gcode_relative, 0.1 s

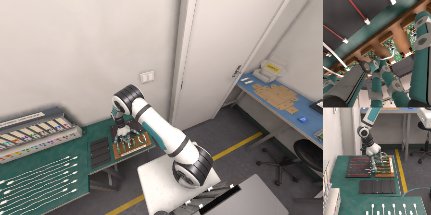R 463 259 843, -44 0 -90, -90 -1 44, 0, tips 0 -3 147, 98 -31 141, 6 5 151, -6 6 151, -98 -31 140. Base. Camera 12 158 1731, 58 -26 -77, -40 -92 0

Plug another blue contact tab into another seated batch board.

G91 G1 X-1.1 Y-0.3 Z2.4
